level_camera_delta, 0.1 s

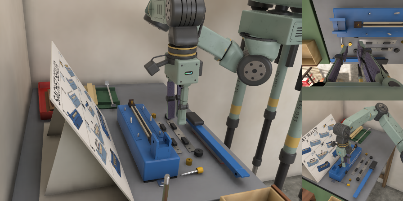R 89 294 606, 6 100 2, -30 0 96, 26. Base. Camera 1201, 3 40 92, 100 -7 0

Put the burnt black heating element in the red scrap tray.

R481500499500558497500
